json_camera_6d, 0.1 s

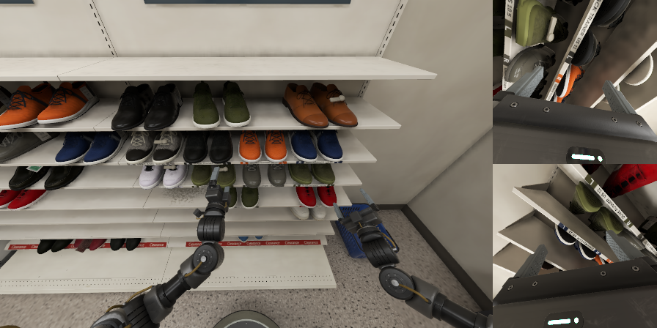R 424 146 680, -1 -67 75, -61 59 52, 110. L -99 66 674, 5 -67 74, -26 -72 -64, 110. Base. Head 0 42. Camera 1524, 0 -74 -67
{"right": {"position": [0.424, 0.146, 0.680], "rotation": [0.791, 0.452, 0.413, -0.612, 0.594, 0.522], "gripper": 0.110}, "left": {"position": [-0.099, 0.066, 0.674], "rotation": [-0.965, 0.160, 0.210, -0.259, -0.722, -0.642], "gripper": 0.110}, "base": [0.000, 0.000, 0.000], "head": [-0.001, 0.733]}

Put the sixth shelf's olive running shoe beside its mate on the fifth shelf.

{"right": {"position": [0.424, 0.146, 0.661], "rotation": [0.713, 0.514, 0.477, -0.701, 0.536, 0.470], "gripper": 0.110}, "left": {"position": [-0.158, 0.091, 0.668], "rotation": [-0.916, 0.281, 0.285, -0.400, -0.680, -0.615], "gripper": 0.110}, "base": [0.000, 0.000, 0.000], "head": [0.000, 0.733]}
